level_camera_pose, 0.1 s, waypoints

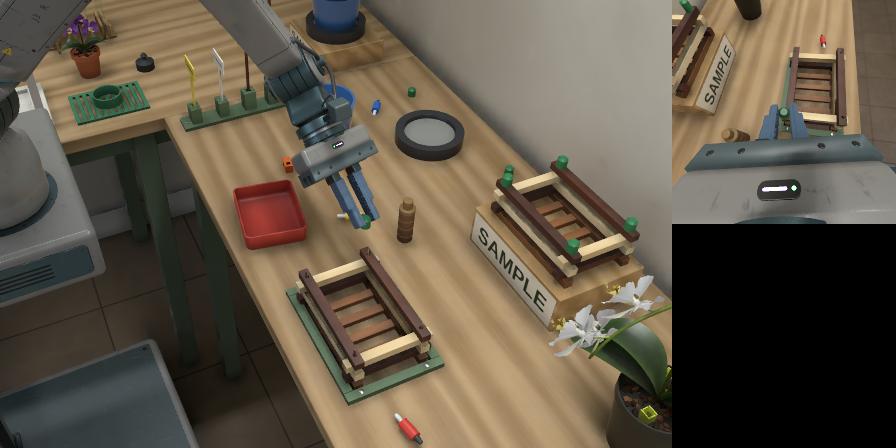R 48 711 761, 45 67 -59, -80 1 -60, 15. Base. Camera 828, 1 69 72, 100 -1 0
R512678440545567441420501440015 B500500500

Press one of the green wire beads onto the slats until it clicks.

R510681442544567440419501441000 B499500500
